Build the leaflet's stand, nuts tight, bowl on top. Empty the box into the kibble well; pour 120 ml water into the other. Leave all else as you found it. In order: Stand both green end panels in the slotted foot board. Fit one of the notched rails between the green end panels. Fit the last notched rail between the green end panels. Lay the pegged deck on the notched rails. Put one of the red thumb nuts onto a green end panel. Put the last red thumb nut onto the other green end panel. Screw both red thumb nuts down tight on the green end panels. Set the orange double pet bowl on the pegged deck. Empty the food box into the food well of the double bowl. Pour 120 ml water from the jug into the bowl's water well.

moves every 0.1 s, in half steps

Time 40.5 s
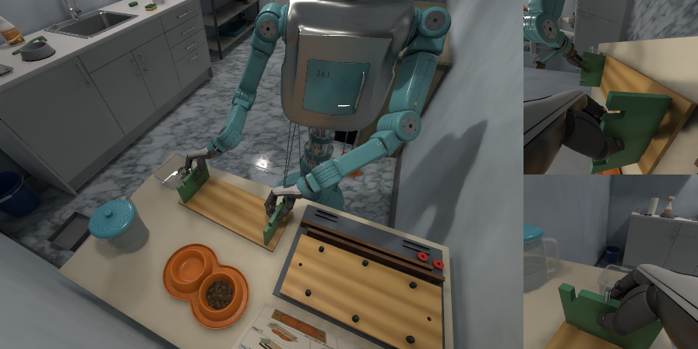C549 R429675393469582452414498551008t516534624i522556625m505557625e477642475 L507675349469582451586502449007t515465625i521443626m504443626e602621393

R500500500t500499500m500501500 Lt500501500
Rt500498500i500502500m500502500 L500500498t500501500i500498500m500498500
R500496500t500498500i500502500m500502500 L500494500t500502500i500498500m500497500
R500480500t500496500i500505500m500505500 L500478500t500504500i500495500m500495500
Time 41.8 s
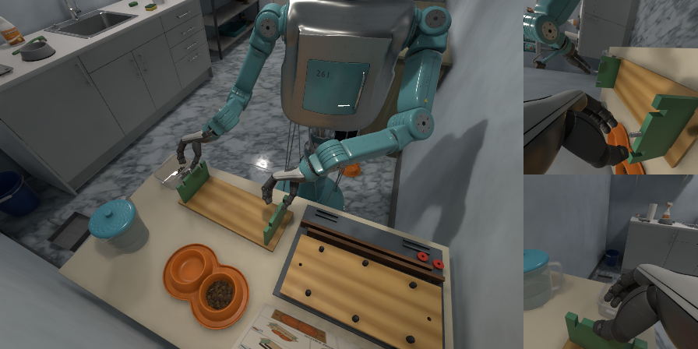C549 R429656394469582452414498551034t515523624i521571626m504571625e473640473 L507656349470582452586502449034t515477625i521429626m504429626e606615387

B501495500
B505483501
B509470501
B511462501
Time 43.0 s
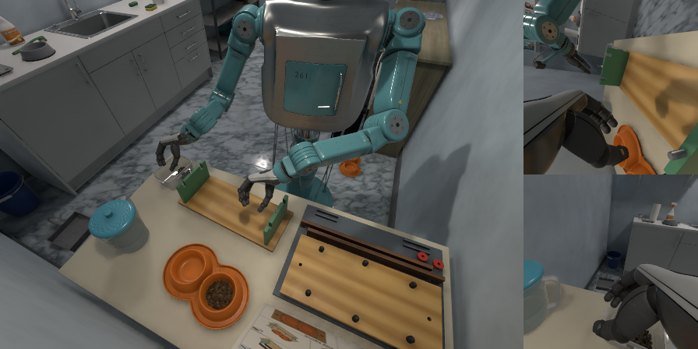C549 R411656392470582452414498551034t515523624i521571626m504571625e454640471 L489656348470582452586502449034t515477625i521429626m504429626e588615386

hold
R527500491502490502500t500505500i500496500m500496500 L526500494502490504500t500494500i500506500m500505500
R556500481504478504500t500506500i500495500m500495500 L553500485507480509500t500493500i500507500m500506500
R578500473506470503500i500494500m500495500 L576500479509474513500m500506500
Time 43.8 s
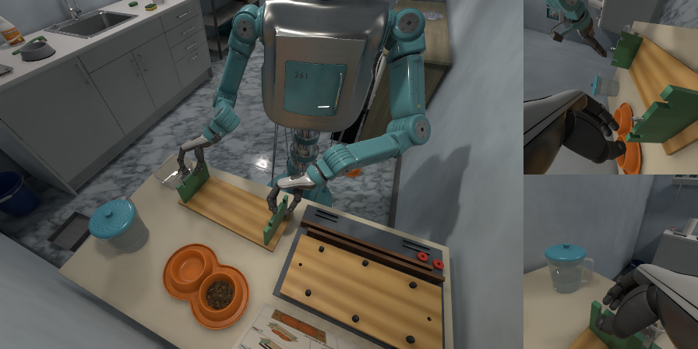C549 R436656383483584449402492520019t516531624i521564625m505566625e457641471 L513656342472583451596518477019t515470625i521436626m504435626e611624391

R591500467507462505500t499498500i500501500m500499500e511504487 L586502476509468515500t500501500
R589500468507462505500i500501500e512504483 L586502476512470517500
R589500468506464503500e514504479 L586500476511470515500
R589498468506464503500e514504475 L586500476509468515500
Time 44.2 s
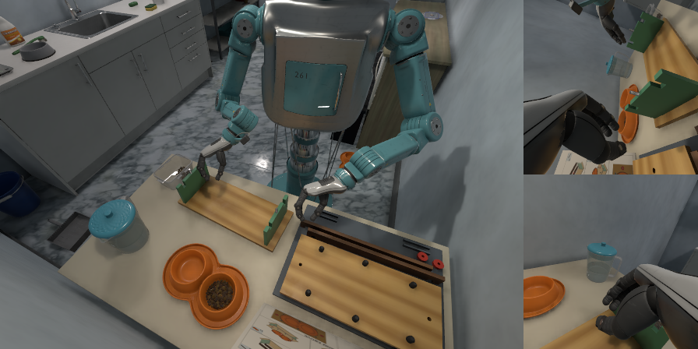C549 R456656376493586450401488492020t515530624i521564625m505565625e460642467 L532656337474583451595531501020t515471625i521436626m504435626e626627399

R589498468506464503500e516504472 L586502476509468515500
R591500467506464503500e517502470 L586502476509468515500
R591500465506464503500e517500466 L586500476509470515500
R589500466506464503500 L586500478509470515500
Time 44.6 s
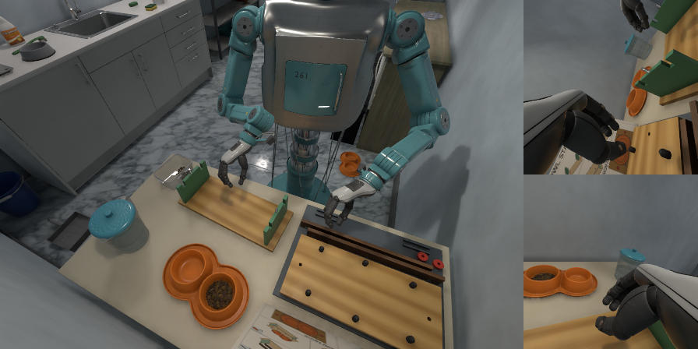C549 R476656369503589454407485465020t515529624i521564625m505565625e464642460 L551656332475584451588541526020t515471625i521436626m504435626e637628408

R589500468506464503500 L584500476509468515500
R591500467506464503500 L584500476509468515500
R591500465506464503500e522496458 L586502476509468515500
R591500465506464503500e520492454 L586502476509468515500
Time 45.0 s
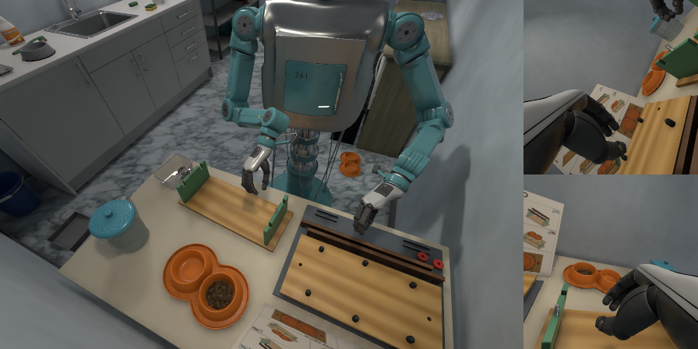C549 R496656362512591461420485441020t515529624i521564625m505565625e470642452 L569656327477585452574548548020t515471625i521436626m504435626e644629416

R589498466506462503500 L586502476511468513500
R591498467506462503500 L586500476511470513500
R591502467506464503500 L586502476509470515500
R589514466506466503500 L586514476509468515500
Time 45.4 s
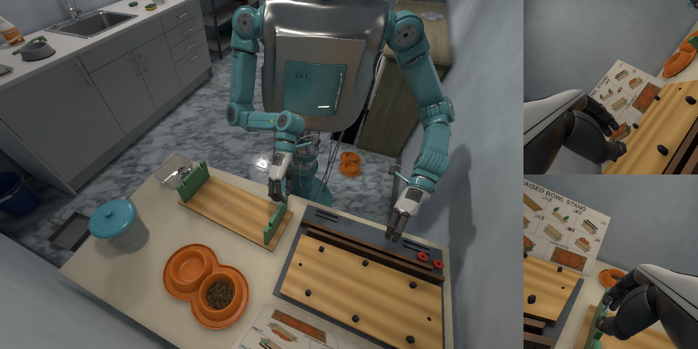C549 R516656356518593469440486421020t515529624i521564625m505565625e476640442 L588656322478586454555550567020t515471625i521436626m504435626e648629422

R585528468504466504500e527486461 L582530478509470513500
R568556476504472502500e518490478 L565558482507476511500
R547578484502482502500e516498495 L543580488505482508500
R523578492502490500500 L522578494
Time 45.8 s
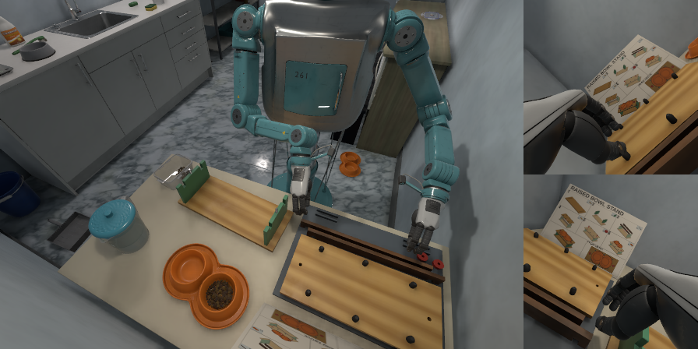C549 R531667350521595477457488410020t515529624i521564625m505565625e482638437 L602667318479587455537550578020t515471625i521436626m504435626e648630425

R508564497 L508562497
R500538500 L504534498500498500500
hold
L500502502500500500500
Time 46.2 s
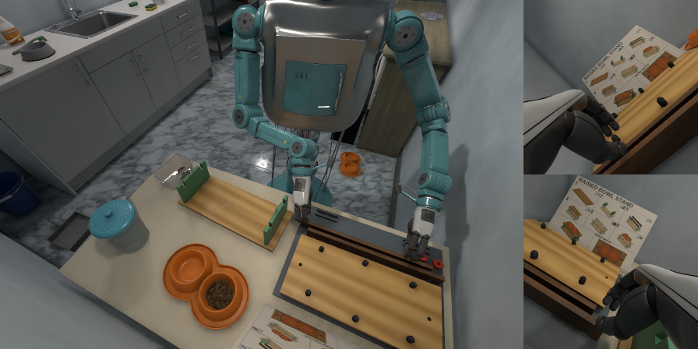C549 R532676350522595478459488410020t515529624i521564625m505565625e483639438 L603676317479587455536550579020t515471625i521436626m504435626e647630423

L500500500
L500500500
R500504500
R500518500
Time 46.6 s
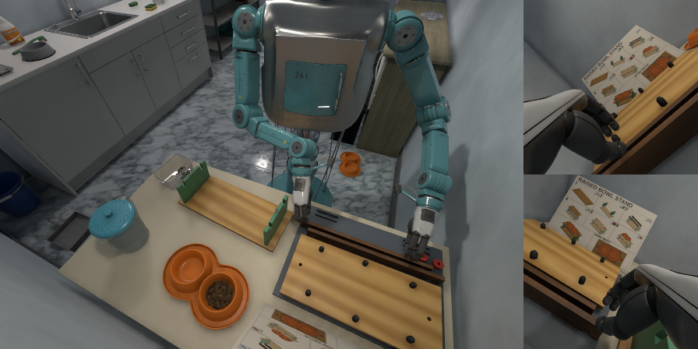C549 R532676350522595477459488410020t515529624i521564625m505565625e483639438 L603676318479587455536550579020t515471625i521436626m504435626e647630423

R500534500
R498540500498498500500
R500542500
R500538500
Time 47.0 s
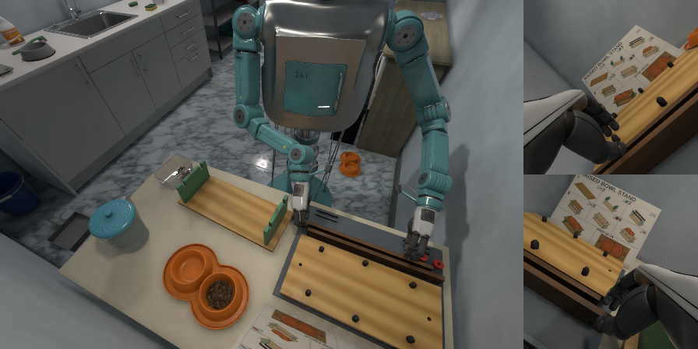C549 R532684350522595477459488410020t515529624i521564625m505565625e484639439 L603676318479587455536550579020t515471625i521436626m504435626e647630423

R500530500
R500516500
R500506500
hold
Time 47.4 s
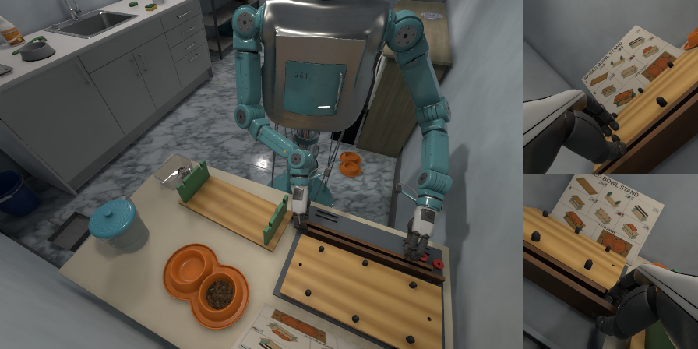C549 R532688350522595477459488410020t515529624i521564625m505565625e485640440 L603676318479587455536550579020t515471625i521436626m504435626e647630423

hold
Rt500502500i500498500m500497500
Rt500504500i500496500m500495500
Ri500496500
Rt500504500i500496500m500495500
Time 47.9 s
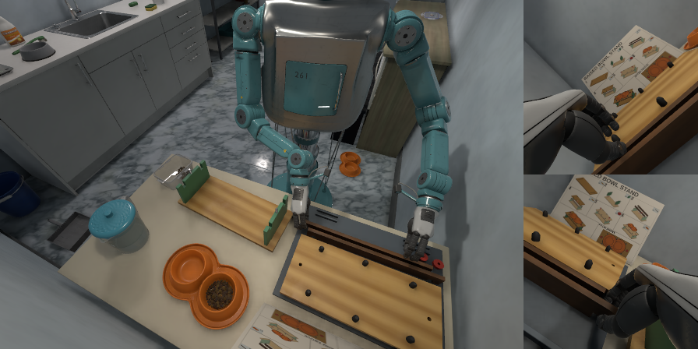C549 R532688350522595477459488410013t515532624i521561625m505561625e485640440 L603676318479587455536550579020t515471625i521436626m504435626e647630423

Rt500503500i500496500m500495500
Rt500503500i500495500m500495500
Rt500501500i500499500m500499500
Rt501508497i500496498m500499498
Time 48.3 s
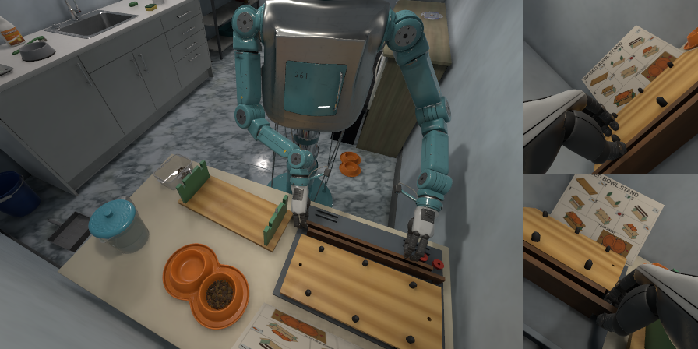C549 R532688350522595477459487410010t515533625i521558626m505557626e485640440 L603676318479587455536550579020t515471625i521436626m504435626e647630423

Rt501514495i500493497m500497498
Rt502515495i500491497m500495498
Ri499491497m500495498
Rm500494498
Rt501514495i499491496
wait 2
R505496514
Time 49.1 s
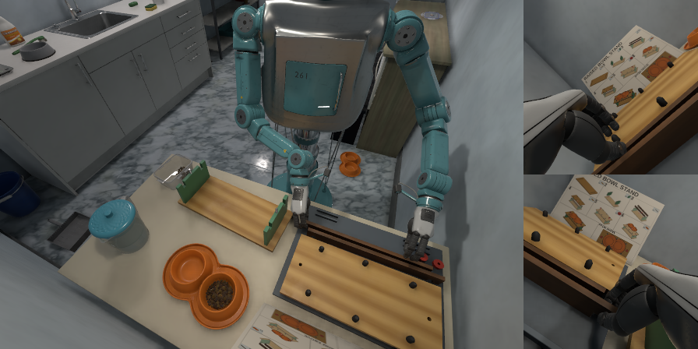C549 R532688350522595477459487410007t515535624i521557625m504557625e485640440 L603676318479587455536550579020t515471625i521436626m504435626e647630423

R512494525500498500500
R515498531e493506515
R513500529500498500500
R510500521
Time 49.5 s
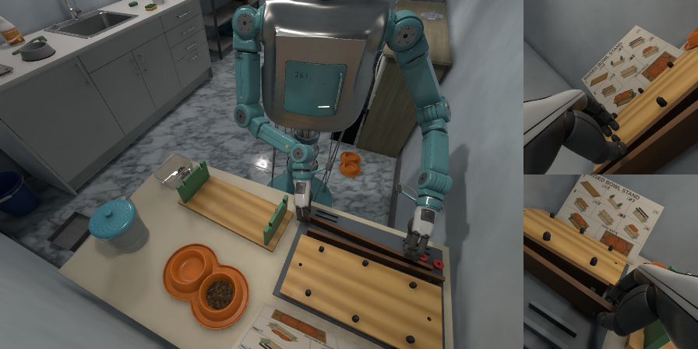C549 R535688356522595477461487409007t516535624i521558625m504556625e484641443 L603676318479587455536550579020t515471625i521436626m504435626e647630423

R505500512500504500500
R502500504500506500500
R500502500500506500500
R500502500500506500500
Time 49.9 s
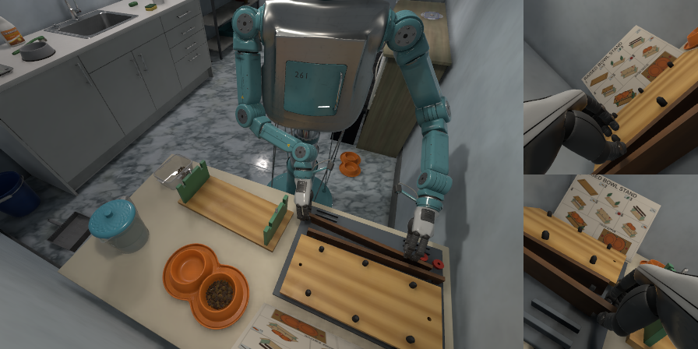C549 R535688357521595476457487411007t516535624i521557625m504556625e485642444 L603676318479587455536550579020t515471625i521436626m504435626e647630423

hold
R500500500500502500500
hold
hold
hold
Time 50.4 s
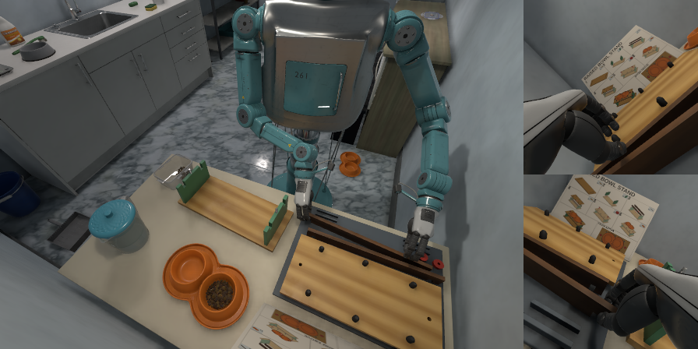C549 R535688357521595476456487411007t516535624i521557625m504556625e486642444 L603676318479587455536550579020t515471625i521436626m504435626e647630423

Re487494485
Re475486470
Re471482465
R500500500t500513496i500492498m500496498e473480464
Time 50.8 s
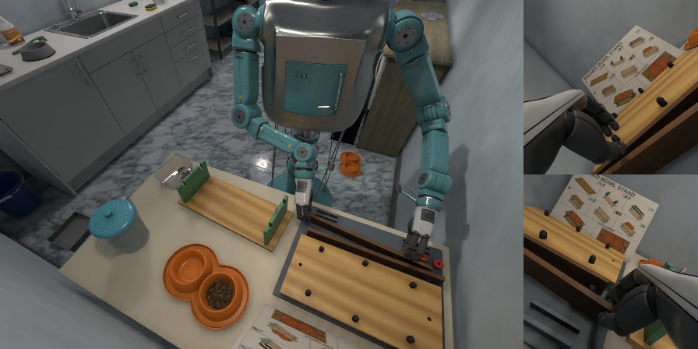C549 R535688357521595476456487411007t516535624i521557625m504556625e482639440 L603676318479587455536550579020t515471625i521436626m504435626e647630423

Rt500506498i500496499m500498499e479484470 L496504502500502500500
Rt500499500i500500499m500501500 L493508507500504500500
R500500500t500499500i500501500e495494490 L491510511500506500500
R500500500t500499500i500502500m500502500 L491510513500506500500
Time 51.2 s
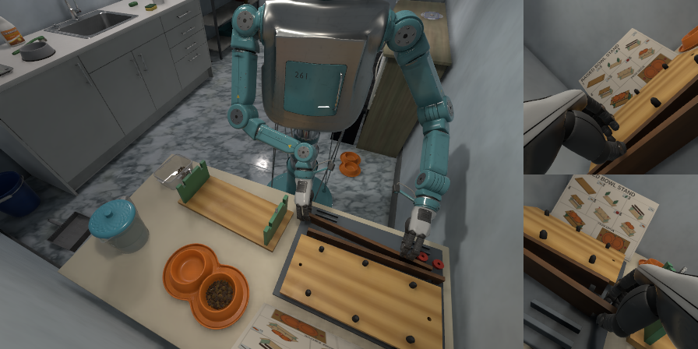C549 R535688357521595476456487411011t515533624i521559625m504558626e479637436 L602678319478587455538550578020t515471625i521436626m504435626e648629423

Rt500498500i500502500m500502500 L491512513500504500500
R500502500t500496500i500504500m500504500 L491512511500504500500
Rt500494500i500506500m500508500 L491512511500506500500
Rt500496500 L491510511500506500500
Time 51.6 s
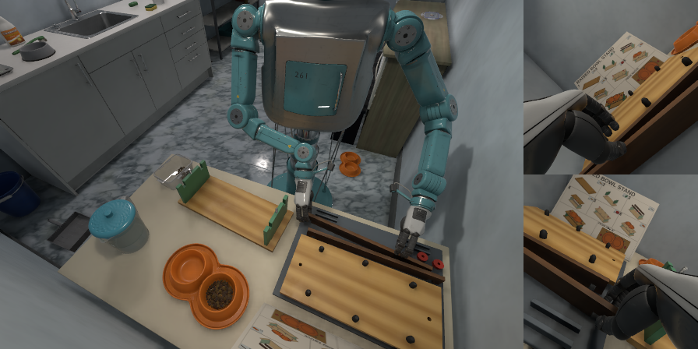C549 R535688357521595476456487411021t515528624i521564625m504564625e478637435 L600680322476587456541550576020t515471625i521436626m504435626e650628422

R508500497496502502500 L495512509
R515500493488502505500i500502500 L496514504
R521502490485502507500 L500514500
R523502490483502508500 L500514500
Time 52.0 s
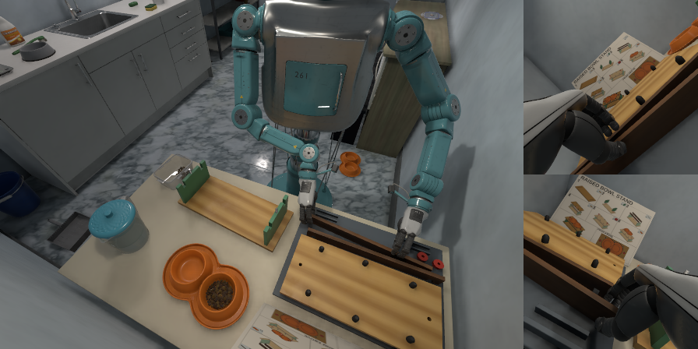C549 R539689355517593468455478413024t515527624i521567625m504567626e482637435 L599683322476587456542550576020t515471625i521436626m504435626e650627421

R523502492483502508500 L500512500
R523500492483500508500e525496490 L500512500
R521502492485500507500e525492486 L500514500
R519500490483502508500e527492487 L500512498
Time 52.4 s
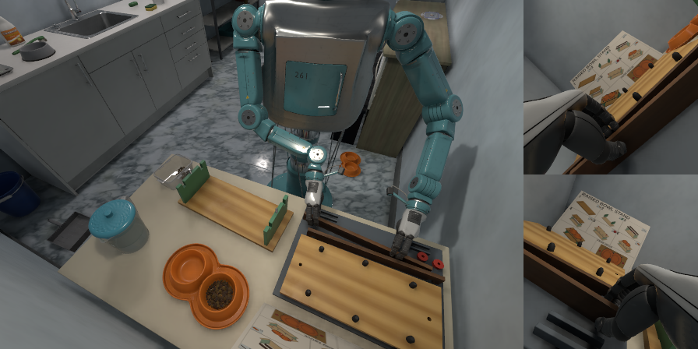C549 R543689353511589456456465417024t515527624i521567625m504567626e488636434 L599686322476587456542550576020t515471625i521436626m504435626e651626419

R519500492483502508500e531494491 L500510500
R520502494483502508500 L502512502
R518502494484502505500 L500510500
R516502495486502505500 L500508498
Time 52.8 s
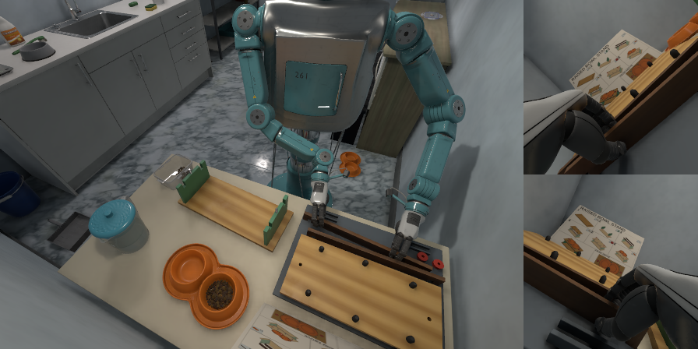C549 R547689351506583445457453423024t515527624i521567625m504567626e496635433 L599688322476587456542550576020t515471625i521436626m504435626e651625418

R510500495490500505500 L500506500
hold
hold
Rm500498500 Lt500498500i500503500m500502500
Rt500504501i500496501m500494500 Lt500494500i500507500m500506500
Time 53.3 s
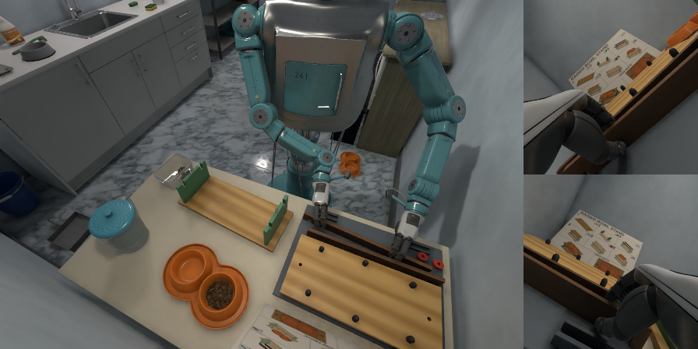C549 R548689350505582443458450424024t515527624i521567625m504566626e498635433 L599689322476587456542550576019t515470625i521436626m504436626e650625417

hold
Rt500505500i500495500m500494500 Lt500494499i500508499m500506499
Rt500506500i500493500m500494500 Lt500498499i500504499m500501499
Rt500506500i500493500m500494500 Lt500492498i500506498m500502499
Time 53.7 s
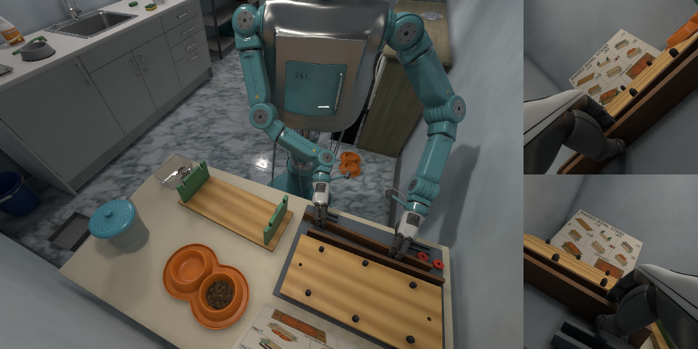C549 R548689350505582443458450424013t515532625i521561626m504559626e498635433 L599688322476587456542550576010t515467625i521442626m504441625e650625417

Rt500506500i500493500m500494500 Lt501486496i499509497m500503499
Rt500503499i500497499m500498499 Lt502482494i499511496m501505498
Rt501509497i499494498m500497498
Rt501516494i499491496m500496497 Li500511496m500505498
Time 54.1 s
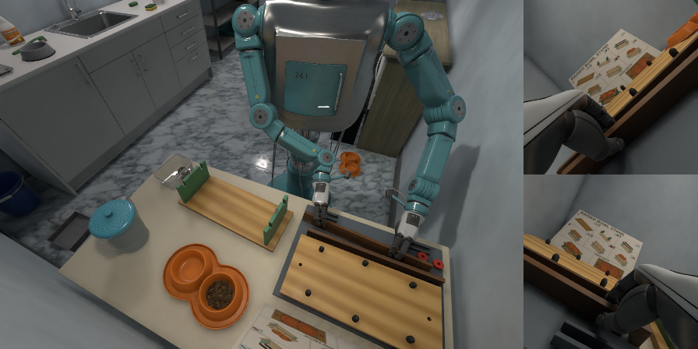C549 R548689350505582443458450424008t515534625i521557626m504557626e498635433 L599689322476587456542550576007t515465624i521443626m505442625e650625417

Rt502518493i499490496m500494497
hold
L500500500
hold
Rt501516495
hold
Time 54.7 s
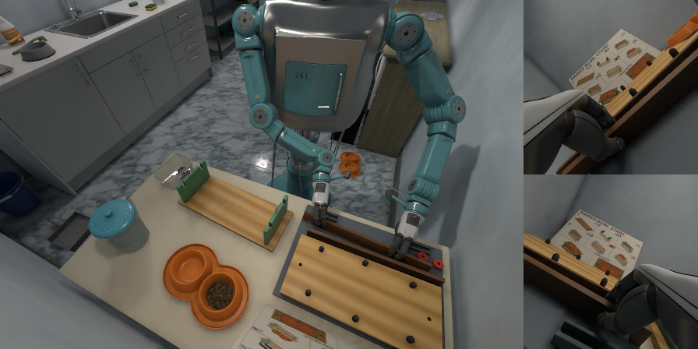C549 R548689350505582443458450424007t515534624i521557626m503556625e498635433 L599689322476587456542550576007t516465624i522443626m504442625e650625417

R500478500 L498478500
R500448500 L496448500500502500500
R500420500e462488477 L498420502e494526547
R500404500e461480466 L500404500
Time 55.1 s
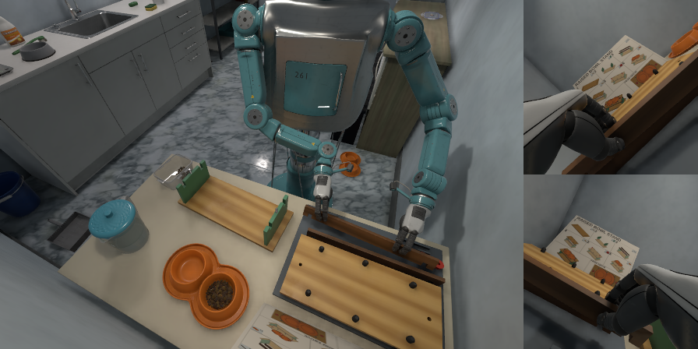C549 R547676350505582443458450424007t515534624i521557626m503556625e493634431 L599676323475587457542550575007t516465624i522443626m504442625e650628423

R498398502e466484475 L496400502
R490398505502500500500e471492489 L488400505
R467414513502500498500 L465416517502500498500
R438438526504500498500 L438440528506500497500
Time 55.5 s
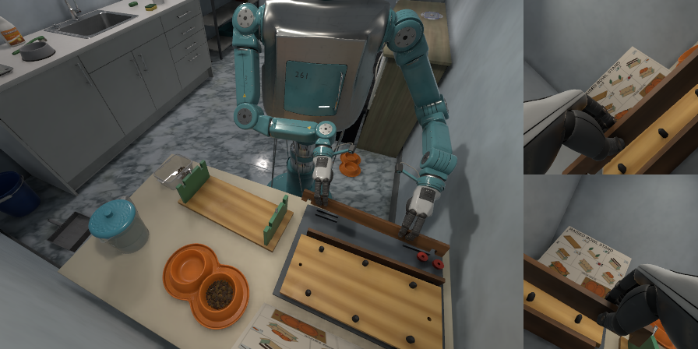C549 R543657353506583444457452424007t515534624i521557626m503556625e485632428 L594657325476587458543549576007t516465624i522443626m504443625e648631428

R417464536506500497500 L417464536508500497500
R410486543508502497500e408502531 L407484541506500495500
R406498545508502495500e405498537 L406498543506500495500
R406500543506500495500e406492543 L404500543508500497500
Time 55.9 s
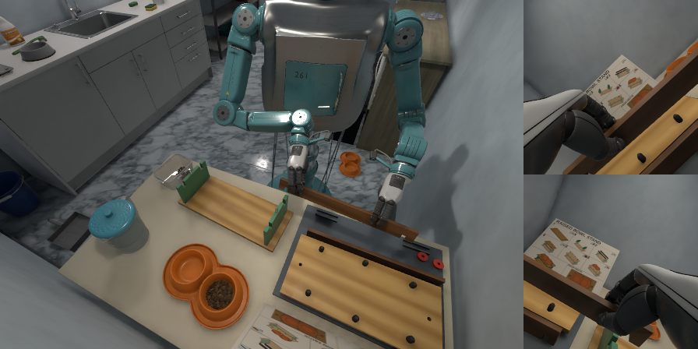C549 R523654362508585449456457421007t515534624i521557626m503556625e466633434 L575654334479590462544543579007t516465624i522443626m504442625e634639430

R404502543506500497500e406486549 L404500543508502497500
R406502543508502497500e408480553 L404498543508502495500
R406502543508502495500e411472557 L406500543508502495500
R406500543508500495500e411462561 L406500543508502495500e439510496
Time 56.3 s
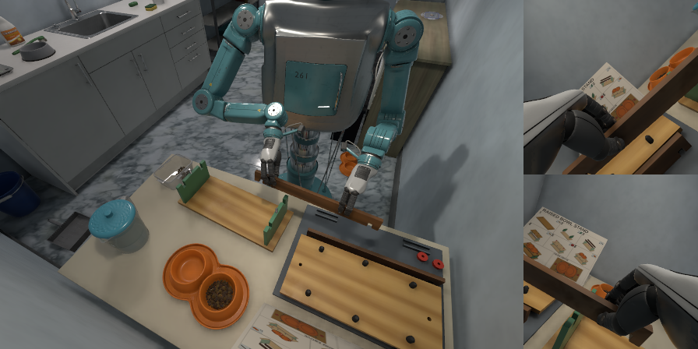C549 R503654371511588453454462420007t515534624i521557626m503556625e446628445 L554654343482593467546537581007t516465624i522443626m504443625e618645431

R406502545508500495500e414454564 L404500543508500495500e462502479
R406500543508502497500e420444566 L406498543508500497500e473494464
R408500543508500497500e424434567 L406500543508502497500e472490456
R408500543508500495500e430424569 L406500543508502497500e467488451
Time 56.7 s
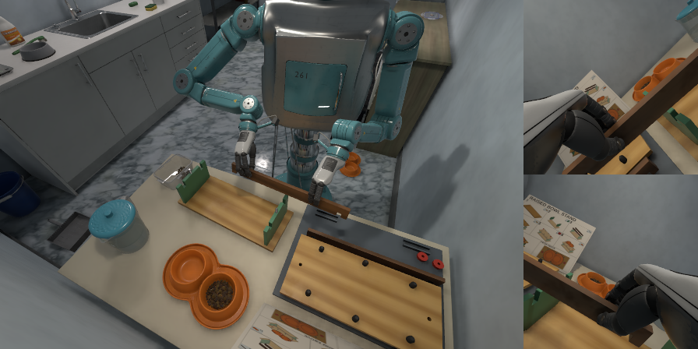C549 R483654381513590458453468418007t515534624i521557626m503556625e428616459 L534654352484595472547532582007t516465624i522443626m504443625e610644424

R406502543508500495500e438416570 L406500543508502497500e459484448
R406502543508502495500e446410569 L406500543508502495500e453480446
R408500543508502497500e458404564 L406500543508500495500e436482462
R408500543508500497500 L408500543508500495500e422486487
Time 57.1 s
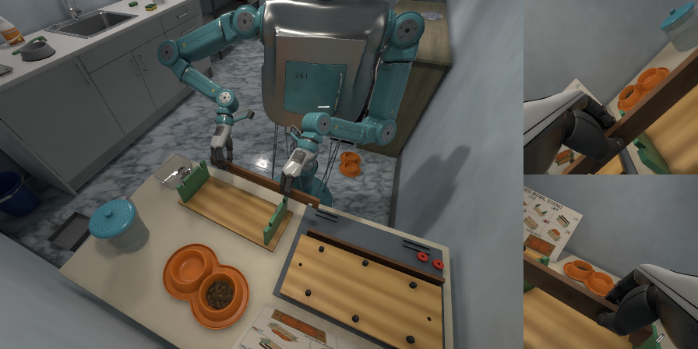C549 R463654390515592463452474416007t515534624i521557626m503556625e416597474 L514654362488597478548526584007t516465624i522443626m504442625e599640414

R406502543508500495500 L406500545508502497500e422482487
R409504541508500495500 L408502543508502497500e433470468
R433516530 L431516531e455470466
R459534518502500500500 L459534518e480480476
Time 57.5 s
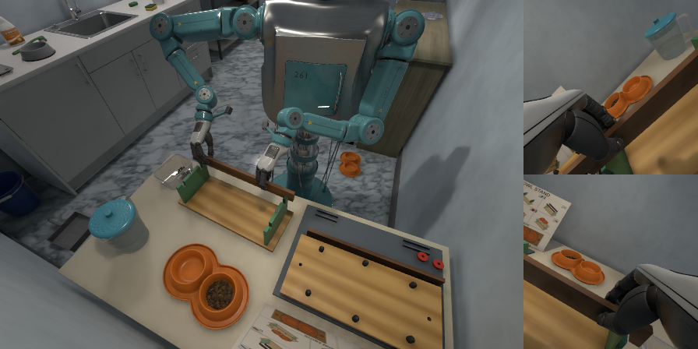C549 R446657398518593467451479415007t515534624i521557626m503556625e413579484 L497657369490598481549521585007t516465624i522443626m504443625e585635409

R483532510502500500500 L483532510502500500500e495492488
hold
R500502500
hold
hold
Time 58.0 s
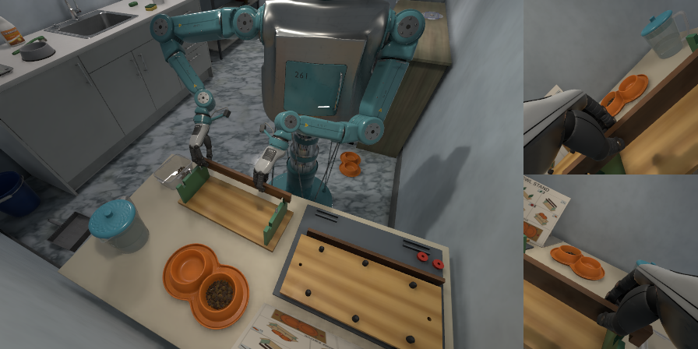C549 R445660399518593467451480415007t515534624i521557626m503556625e413580484 L496660370490598482549521585007t516465624i522443626m504443625e584634408

hold
L500502500
R500504498 L500506498502500500500i498512495m501506497
R500508496502500498500 L500508496e501494490
R500510496 L500510496502500498500e501492486
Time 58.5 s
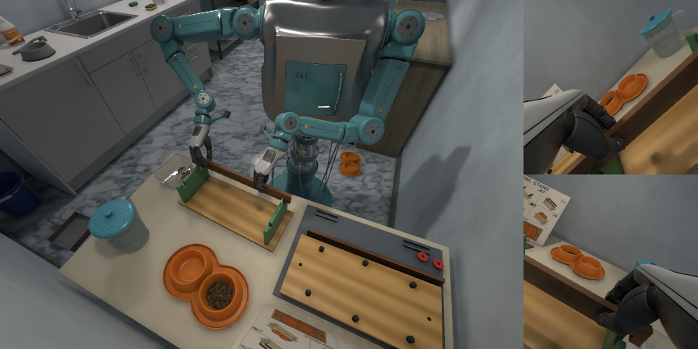C549 R445661398519593468451481415007t515534624i521557625m503556625e413580484 L496661370490598483549520585007t516466624i521444625m504443624e584634407

R500510496502500500500 L500510498i499510496m500505498e503492488
R500512500 L500510500e503494490
R500512500 L500512500e505494489
R500512500 L500512500e505494489
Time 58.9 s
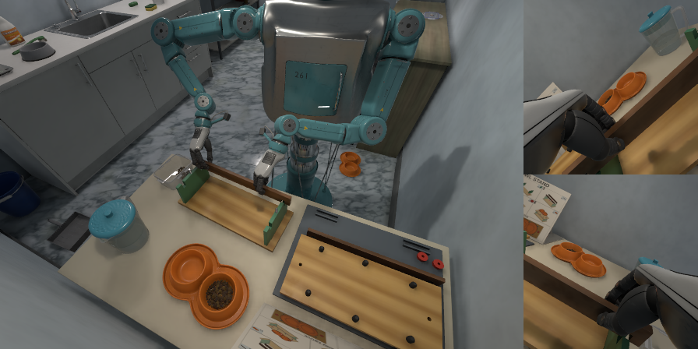C549 R445664398519593469451481415007t515534624i521557625m503556625e413582483 L496664370491598484549519585007t515465624i520444625m504443625e585632405

R500510500 L500510500e503494490
R500512502 L500510500e503496490
R500512502 L500512500e503498494
R500512500 L500512500
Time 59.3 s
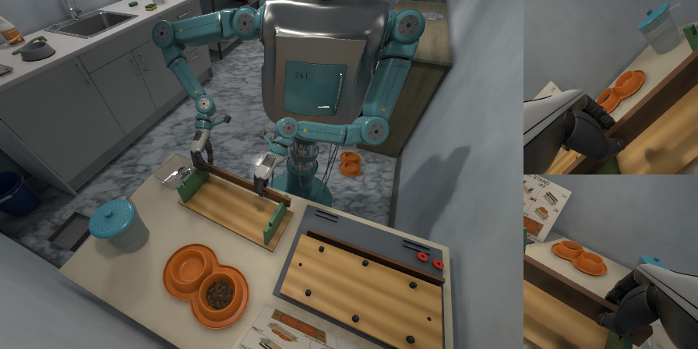C549 R445666398519593469451481415007t515534624i521557625m503556625e413584482 L496666370491598483549519585007t515465624i520444625m504443625e586631403

R500510500 L500510500
R500510500 L500510500
R500512500 L500512500
R500512500 L500512500
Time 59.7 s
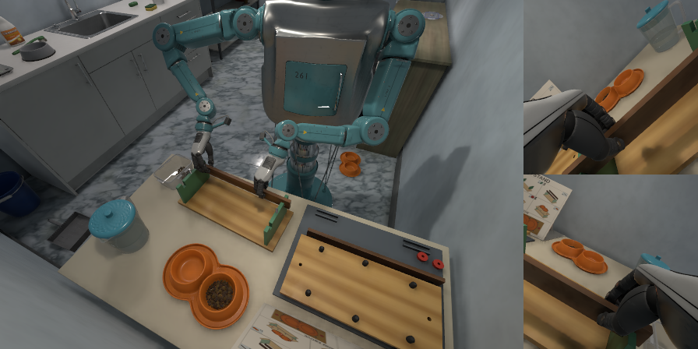C549 R445669398519593469451481415007t515534624i521557625m503556625e414586482 L496669369491598484549519585007t515465624i520444625m504443625e586632403

R500512500 L500510500
R500510500 L500510500
R500510500 L500512500
R500512500 L500512500
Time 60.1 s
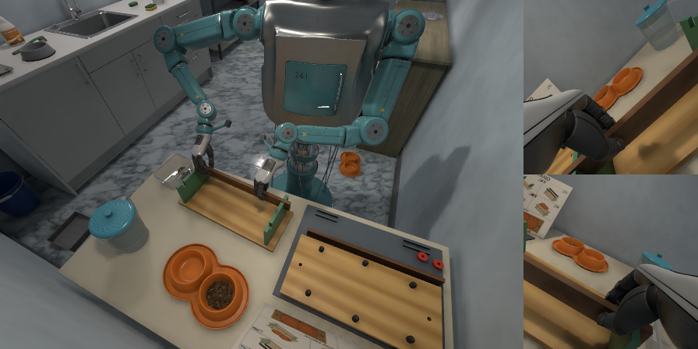C549 R445671398519593469451481415007t515534624i521557625m503556625e414588482 L496671369491598484549519585007t515465624i520444625m504443625e586632404

R500512500 L500510500
L500506500
R500504500
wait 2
Rt501509497i500495498m501497498 Lt501491497i500506498m500503499
R500502500t500501500i500499500m500499500 L500502500t500499500i500501500m500501500
Rt500499500i500501500m500501500 Lt500501500i500499500m500499500
R500500500t500499500i500501500m500502500 L500500500t500501500i500498500m500498500
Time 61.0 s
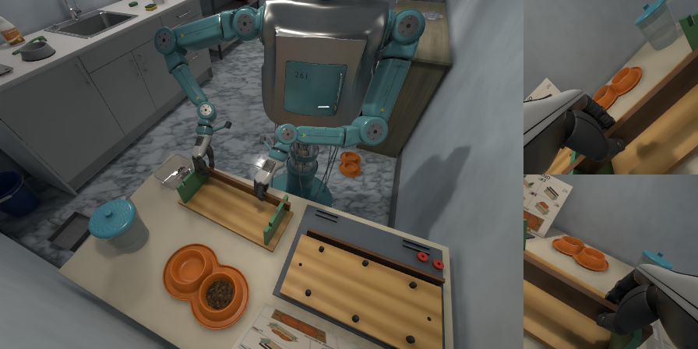C549 R444672398519593469451481415010t515533625i521558626m504557626e414588481 L495672369490598483549519585010t515467625i520442626m504442625e586632404

Rt500498500i500502500m500502500 Lt500502500i500498500m500498500
R500494500t500498500i500503500m500503500 L500494500t500502500i500498500m500497500
R500470500t500494500i500507500m500507500 L500470500t500505500i500494500m500495500
R500444500t500496500 L500444500t500504500m500495500
